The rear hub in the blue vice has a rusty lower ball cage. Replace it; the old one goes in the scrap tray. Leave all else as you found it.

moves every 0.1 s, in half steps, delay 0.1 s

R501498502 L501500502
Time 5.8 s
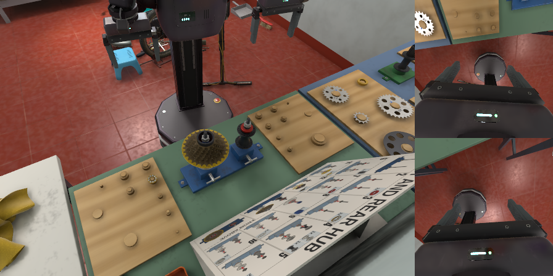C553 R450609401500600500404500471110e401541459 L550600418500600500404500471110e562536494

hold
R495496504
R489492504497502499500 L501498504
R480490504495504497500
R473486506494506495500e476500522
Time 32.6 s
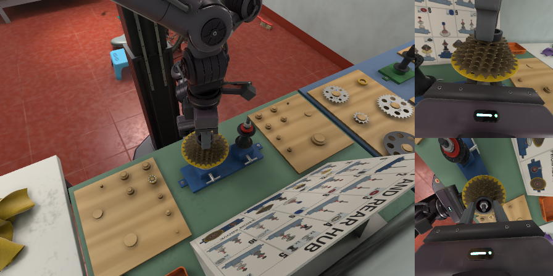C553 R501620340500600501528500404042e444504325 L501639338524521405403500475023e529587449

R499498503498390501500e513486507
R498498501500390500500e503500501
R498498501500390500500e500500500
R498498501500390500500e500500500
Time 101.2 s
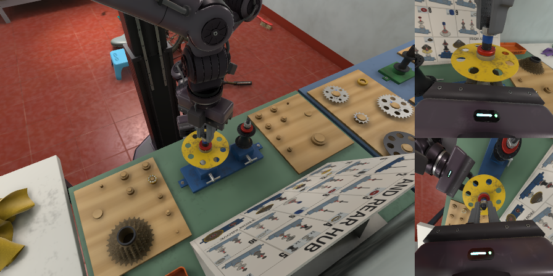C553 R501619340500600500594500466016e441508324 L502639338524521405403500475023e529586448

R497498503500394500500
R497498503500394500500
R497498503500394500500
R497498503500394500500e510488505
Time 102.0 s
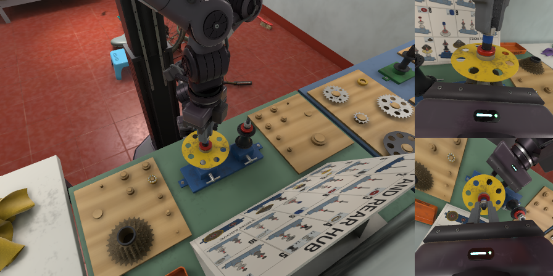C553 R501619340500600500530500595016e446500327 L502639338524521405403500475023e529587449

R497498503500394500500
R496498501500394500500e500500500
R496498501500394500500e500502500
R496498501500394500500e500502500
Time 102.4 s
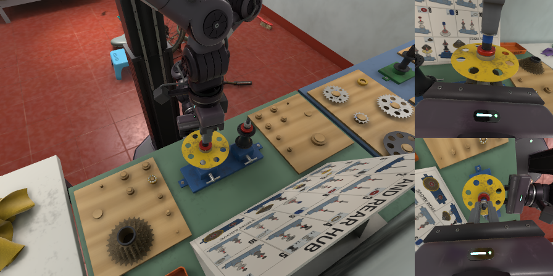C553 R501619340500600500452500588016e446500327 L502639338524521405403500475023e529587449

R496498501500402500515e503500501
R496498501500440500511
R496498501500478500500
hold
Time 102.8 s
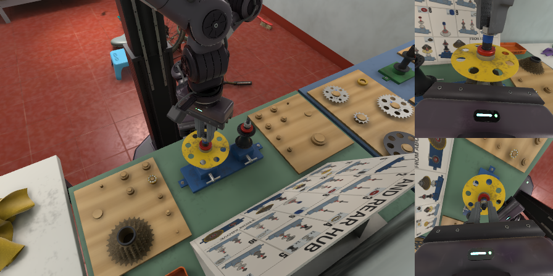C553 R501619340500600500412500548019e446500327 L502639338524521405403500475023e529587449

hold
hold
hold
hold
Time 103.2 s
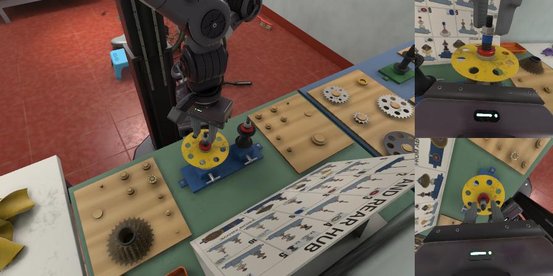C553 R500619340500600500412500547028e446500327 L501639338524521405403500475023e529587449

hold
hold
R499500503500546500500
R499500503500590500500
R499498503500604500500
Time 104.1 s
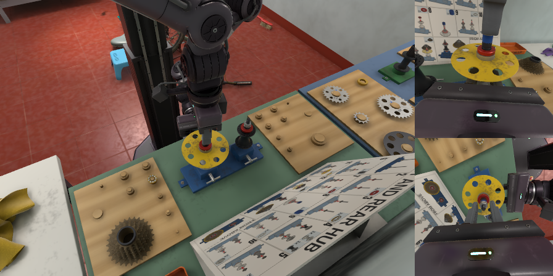C553 R500619340500600500497500600027e440510323 L501639338524521405403500475023e529587449

R501498502498606501500
R499498503500604500500
R499500503500604500500e491528499
R499500503500606500500
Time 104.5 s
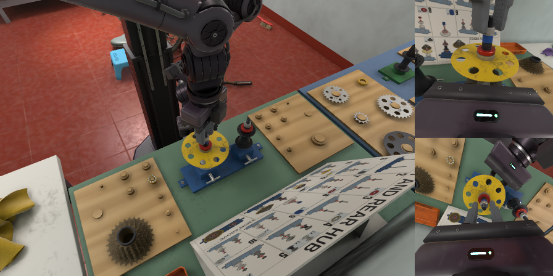C553 R500619340500600500569500572027e437517322 L502639338524521405403500475023e529587448

R499498503500606500500
R499498503500606500500
R501498502500606500500e496522501
R499500503500606500500e498514501
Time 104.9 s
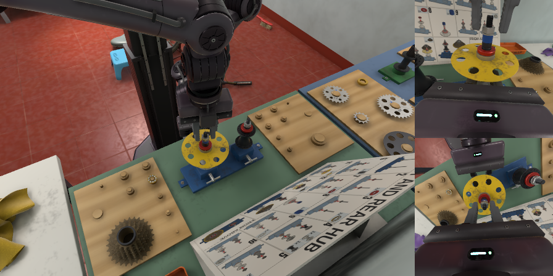C553 R500619340500600500600500499027e434523322 L501639338524521405403500475023e529587448

R499500503500604500500e504500501
R499498503500606500500
R501498502500606500500e507500502
R499500503500606500500
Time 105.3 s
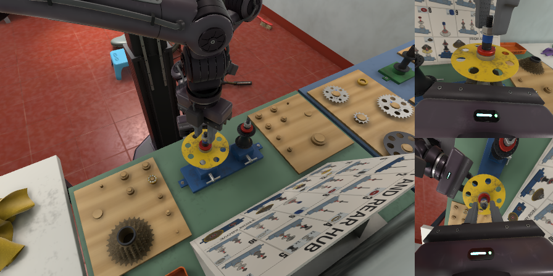C553 R500619340501600500569500427027e434523322 L501639338524521405403500475023e529587449

R501498502500604500500e504496501
R499500503501606502500e504498501
R501496502500606500500e504498501
R499498503500606500500e500502500
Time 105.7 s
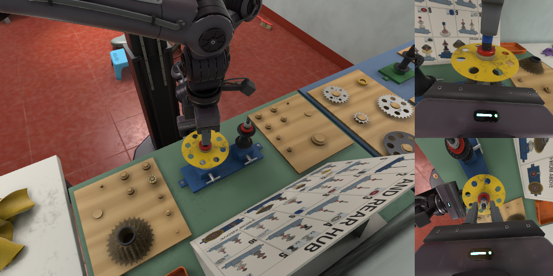C553 R501619340500600500495500400027e434523322 L501639338524521405403500475023e529587448

R498498501500606500500
R499500503500606500500e494520502
R499500503500598500500
R499498503500560500500
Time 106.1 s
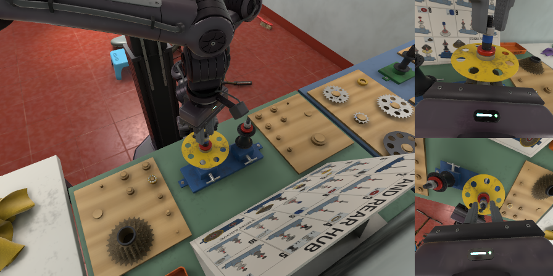C553 R501619340500600500425500434027e433527323 L501639338524521405403500475023e529587449

R499498503500520500500
hold
R499500503500500500473
hold
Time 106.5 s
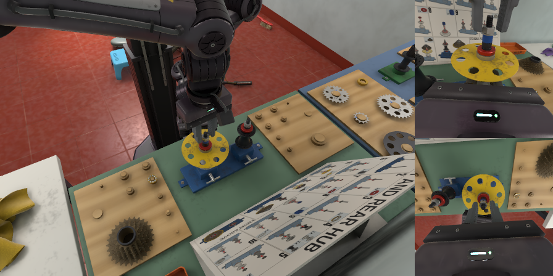C553 R500619340500600500415500448027e433528323 L501639338524521405403500475023e529587449

hold
hold
hold
hold
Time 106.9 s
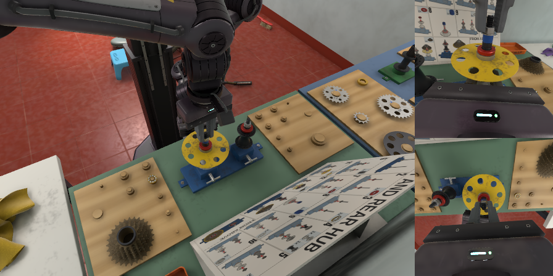C553 R501619340500600500415500448016e433528323 L502639338524521405403500475023e529587449

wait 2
R498496501498454501500
R498496501498406501500e512474498
R498494501500390500500
R498492501500390500500
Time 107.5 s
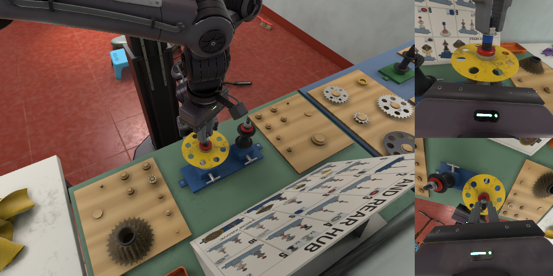C553 R501619340500600500455501411016e434524322 L502639338524521405403500475023e529587448

R498492501498390501500
R499490503498390501500e517466501
R499490503500390500500e517462501
R499490503500390500500e513466502
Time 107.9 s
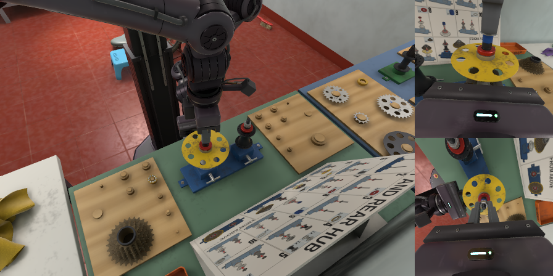C553 R500619340500600501536501407016e436518322 L502639338524521405403500475023e529587449

R499490503499390498500e511468503
R499490503499390498500e511466503
R499490503500390500500e519466507
R497490503498390501500e517466507
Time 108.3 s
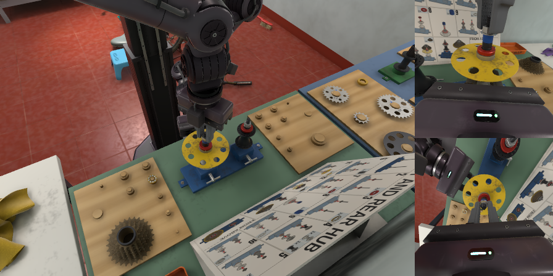C553 R501619340500600501593500464016e439511323 L502639338524521405403500475023e529587449

R497490505499390498500e515466508 Le499502496
R497490505500390500500
R497490503500390500500
R497490503500390500500
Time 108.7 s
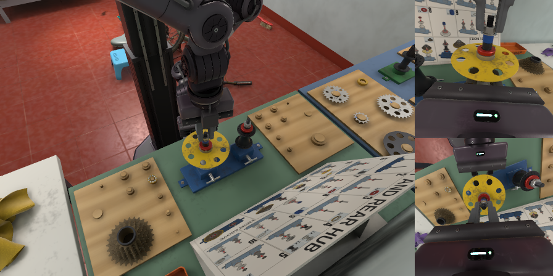C553 R501619340500600501589500545016e443504325 L502639338524521405403500475023e529587449

R497490503500390500500e521462514
R497490503500390500500e514474510
R495490504498390501500e508490506
R495490504500390500500e501492502
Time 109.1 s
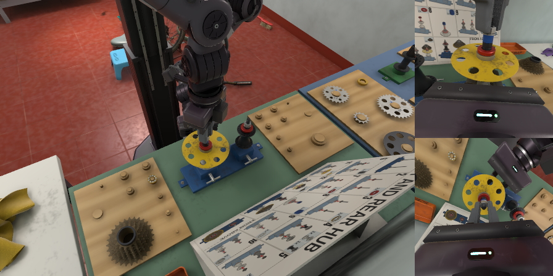C553 R501619340500600500526500597016e446500327 L502639338524521405403500475023e529587449

R495490504500390500500e497500499
R494490502500390500500e500498500
R496490501500388500500e500498500
R496498501500396500500e499510498
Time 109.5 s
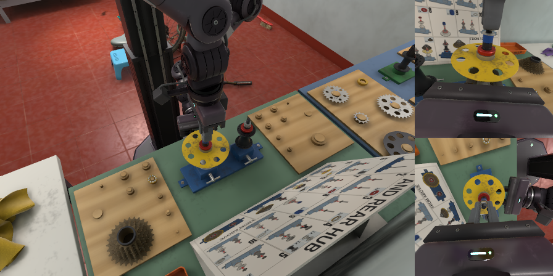C553 R501617340500600500445500584016e445499327 L501639338524521405403500475023e529587449

R496502501501438502500
R496502501500478500500
hold
hold
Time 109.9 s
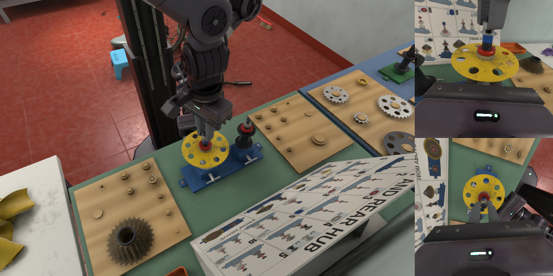C553 R501618340500600500424500564016e445499326 L502639338524521405403500475023e529587448

R496478501499514503500
R496460499501526502500
R489458491500530500500
R481468481500532500500
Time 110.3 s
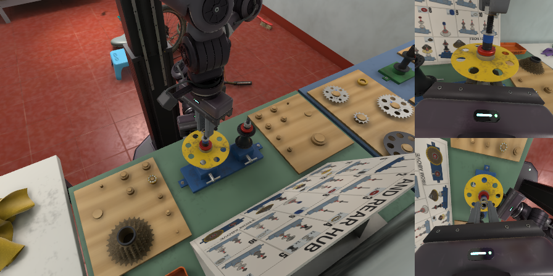C553 R500611339500600500434500575016e442497326 L502639338524521405403500475023e529587448

R473482469500534500500
R466490458500536500500
R465498454500538500500
R465504454500538500500
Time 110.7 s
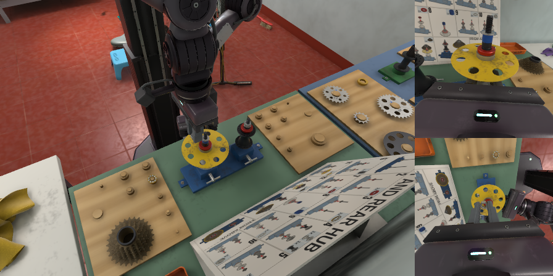C553 R493609330500600500457499590016e433496323 L501639338524521405403500475023e529587448

R466510458498536501500
R469512462498536501500
R472516465500536500500
R474522470500536500500
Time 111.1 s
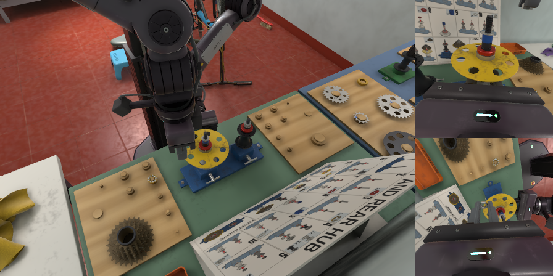C553 R486612321500600500484500599016e425500321 L501639338524521405403500475023e529587448

R476524472498536501500
R478528476498536501500
R480530477500538500500
R483534480500538500500
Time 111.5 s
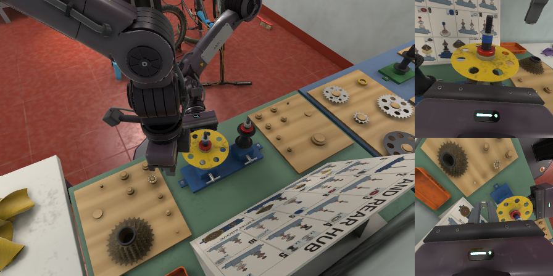C553 R481619315499600500512500599016e422505320 L501639338524521405403500475023e529587448

R486536481499536498500
R486538483497536499500
R487542485498536501500
R488544489500536500500
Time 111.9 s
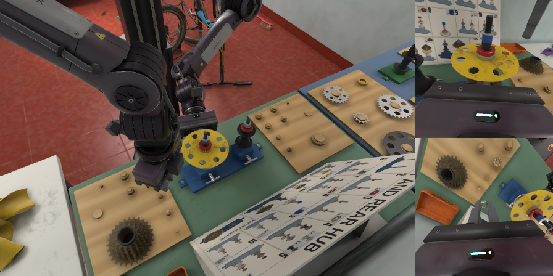C553 R478628311500600500539500592016e420512320 L501639338524521405403500475023e529587448

R491546492500536500500
R493548492500536500500
R494552494500536500500
R494554495497536499500
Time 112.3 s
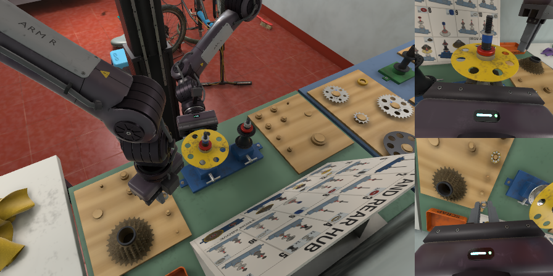C553 R476639308499600501563500577016e421521320 L501639338524521405403500475023e529587448

R497556499497536499500
R498556501500536500500
R498552501500532500500
R501542502498526501500
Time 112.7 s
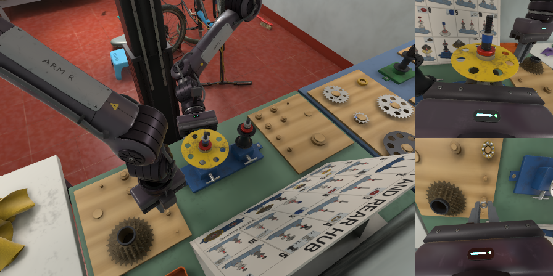C553 R476652307500600501582500558016e423531322 L501639338524521405403500475023e529587448

R501524504498514501500
R499506503
R498498501499502498500
hold
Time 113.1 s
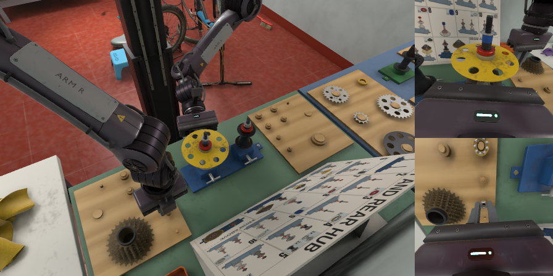C553 R476655307500600500585500552016e424534323 L501639338524521405403500475023e529587448

R501498502500500500500
hold
hold
R499502503
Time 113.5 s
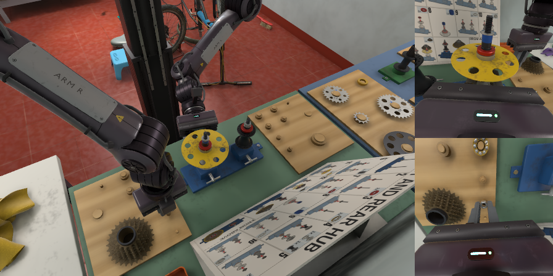C553 R476655307500600500585500552016e424534323 L501639338524521405403500475023e529587448

R501508502
R501510502
R499510503
hold
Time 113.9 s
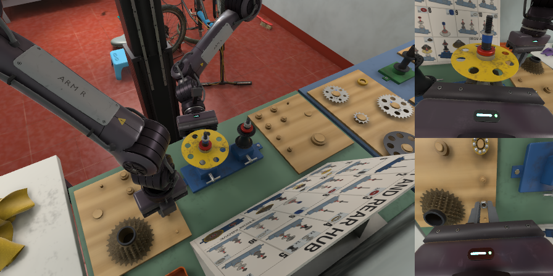C553 R476657307500600500585500552016e425535323 L501639338524521405403500475023e529587448

hold
R499500503500500500515
R499500503500500500511
hold
hold
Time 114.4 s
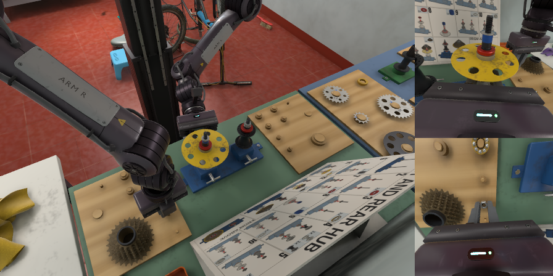C553 R476657307500600500585500552024e424535323 L501639338524521405403500475023e529587448

hold
R501498504
hold
hold
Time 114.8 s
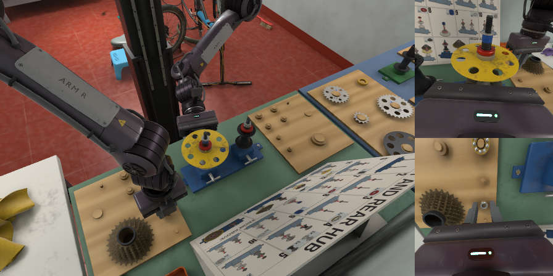C553 R476658307500600500585500552027e425535323 L501639338524521405403500475023e529587448

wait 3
R501498502
hold
hold
R501476502500510500500
R501452504500520500500e486474490
R501436504500528500500e484468488
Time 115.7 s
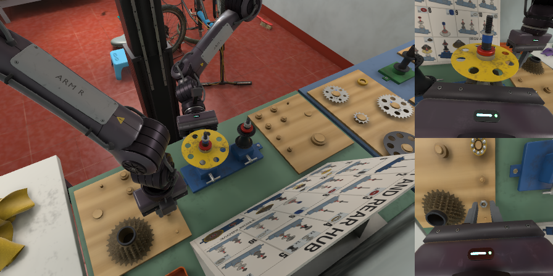C553 R476653307500600500589500546027e423532322 L501639338524521405403500475023e529587449

R502432506501534502500e481468491
R504430507500536500500
R506432511500534500500
R508436512500534500500
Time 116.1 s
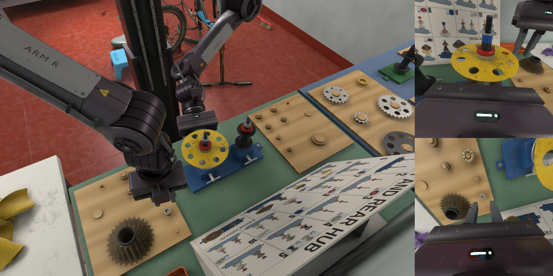C553 R477638309500600500598500521027e417526321 L501639338524521405403500475023e529587449

R511440515500536500500
R512442517501536502500
R513446521501534502500
R516450524500534500500
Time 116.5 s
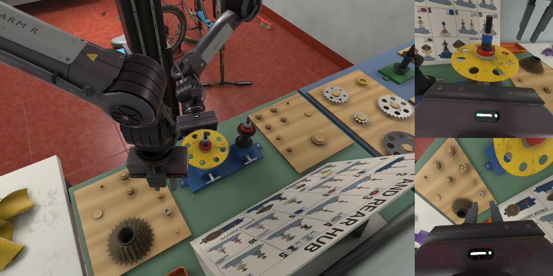C553 R479625312500600500600500494027e414522320 L501639338524521405403500475023e529587449

R519452526500534500503
R520456529500534500500
R523462533502536499500
R527466538503536501500e523490499
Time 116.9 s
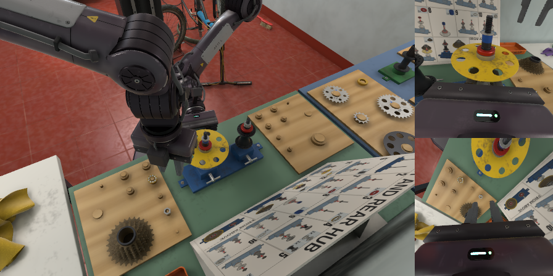C553 R484616318501600500595499468029e415520320 L501639338524521405403500475023e529587449

R530470541501534502500e531478499
R531474545498534501500e542474499
R534480548500536500500e544472501
R538486553500536500500e549484503
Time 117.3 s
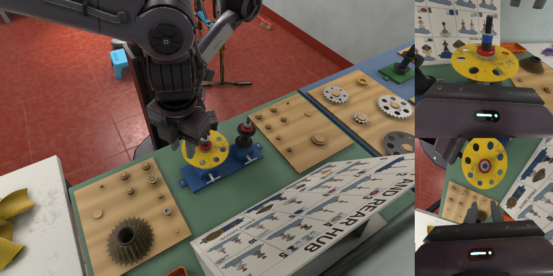C553 R491610327500600500583500444030e423515320 L501639338524521405403500475023e529587448

R541494556500534500500e552492505
R541502556500534500500e555496508
R535510550500534500500e551508509
R523524535500530500500e534520508
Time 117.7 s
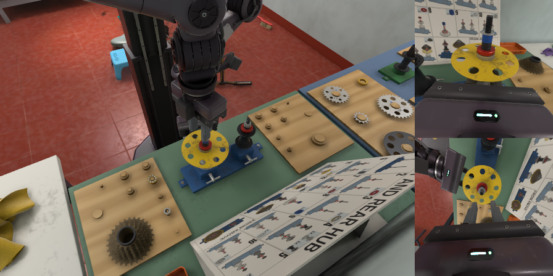C553 R499611338500600500565500424030e433514321 L502639338524521405403500475023e529587449

R510536518502526499500e516530505
R500542506500522500500e508532504
R498538501500518500500e508524504
R498524501499512498500
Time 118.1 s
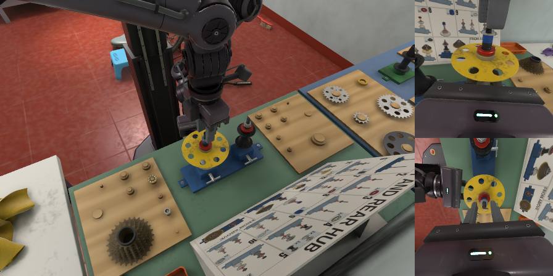C553 R501619340500600500551500414030e436520322 L501639338524521405403500475023e529587448

hold
R499498503
hold
R501498502500500500470
hold
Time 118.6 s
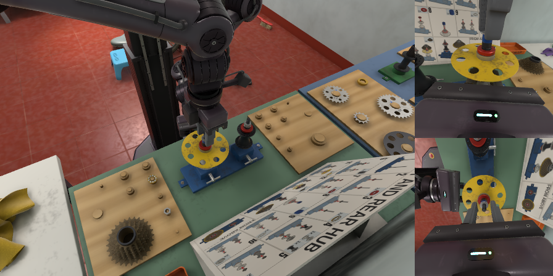C553 R501620340500600500549500413030e436521322 L501639338524521405403500475023e529587449

hold
hold
hold
hold
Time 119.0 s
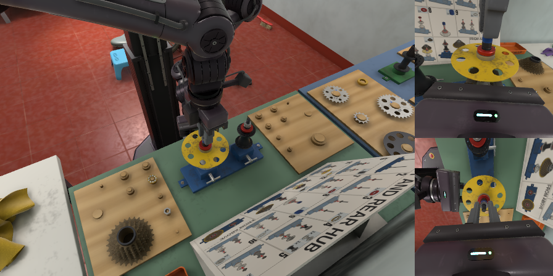C553 R501620340500600500549500413018e436521322 L501639338524521405403500475023e529587448

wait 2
R499476503500508500500
R498456501500516500500
R493452498500520500500
R483460493500522500500e486468494
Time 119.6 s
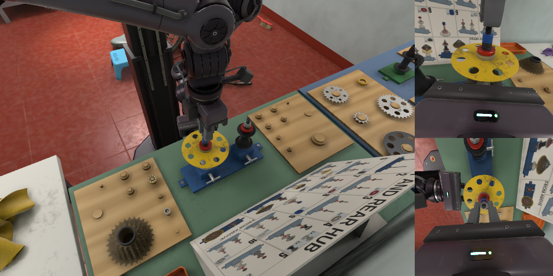C553 R501614340501600500542500409018e434518322 L501639338524521405403500475023e529587449

R464472480500526500500e466464492
R444486467501532502500e446480490
R435500460501536502500e438498490
R435510460500536500500e437506493
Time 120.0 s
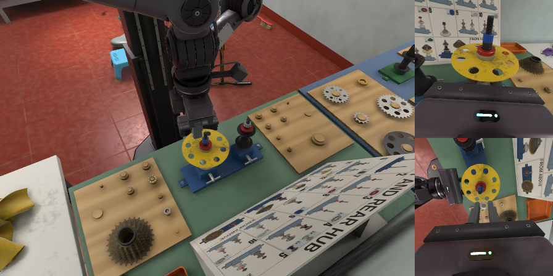C553 R492610334500600500521500402018e423513320 L502639338524521405403500475023e529587449

R442522464500534500500
R451530469500534500500
R459536475500534500500
R462542478498534501500
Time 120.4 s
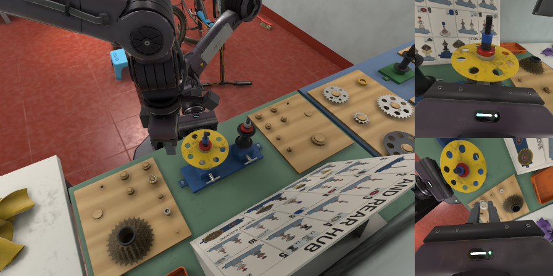C553 R480615326500600500494500400018e412517320 L501639338524521405403500475023e529587448

R467548483498536501500
R474554485500536500500
R477560486500534500500
R482564489499534498500
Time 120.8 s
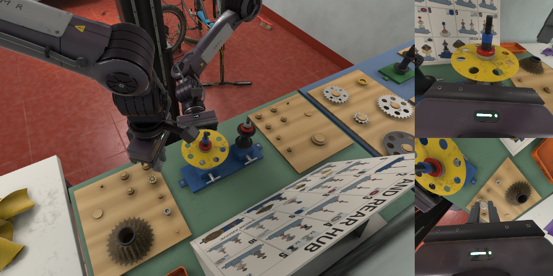C553 R473627322500600500468500405018e408524321 L501639338524521405403500475023e529587448

R486570494497536499500
R489572497498536501500
R493576498500534500500
R496576499500532500500
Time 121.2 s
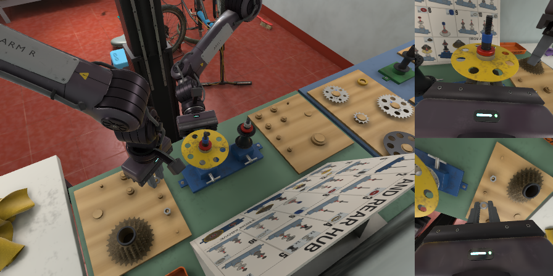C553 R470643320500600500443500418018e409533323 L501639338524521405403500475023e529587448

R498564501500528500500
R501546502497520499500
R501524502497510499500
hold
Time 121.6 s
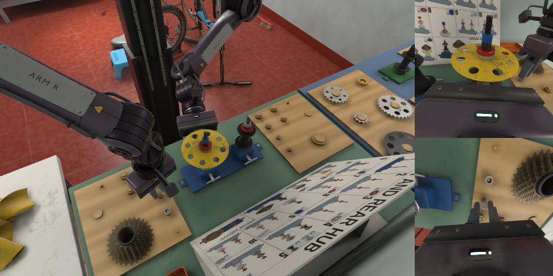C553 R469656319500600500429500429018e411540325 L501639338524521405403500475023e529587448

hold
R501504502
R501508502
R501510504
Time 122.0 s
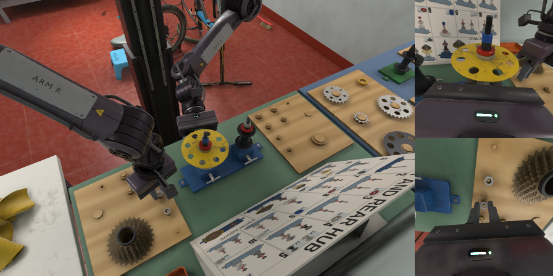C553 R469657319500600500429500430018e411541325 L501639338524521405403500475023e529587449

R501508502
R501504502
hold
hold
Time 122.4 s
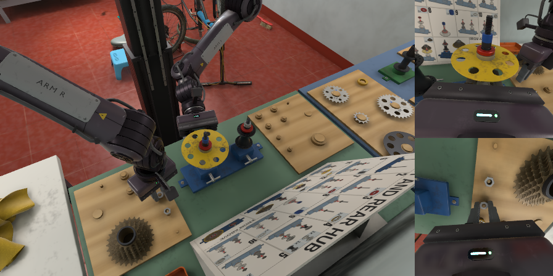C553 R469659319500600500429500430018e412542325 L501639338524521405403500475023e529587448

R501500504500500500515
R501500504500500500511
hold
hold
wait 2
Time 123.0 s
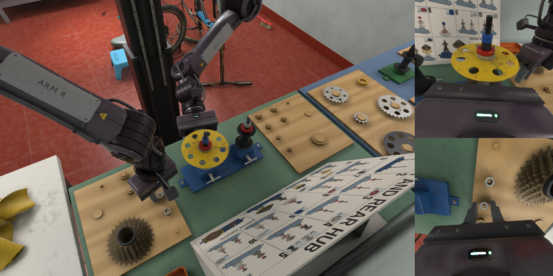C553 R469659319500600500429500430029e412542325 L501639338524521405403500475023e529587448

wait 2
R499474503500502500500e500484494
R501446502500504500500
R503420503500506500500
R506404506500506500497
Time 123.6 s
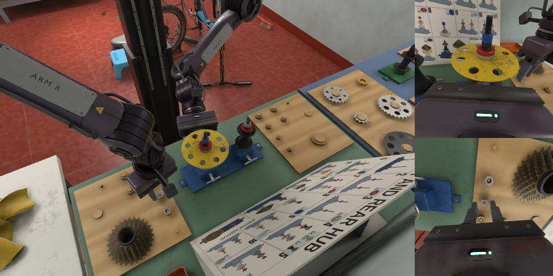C553 R470651319500600500427500431029e408536324 L501639338524521405403500475023e529587448

R512396511500506500500e484452488
R519394515501508502500
R529398520501508502500
R538404528501508502500
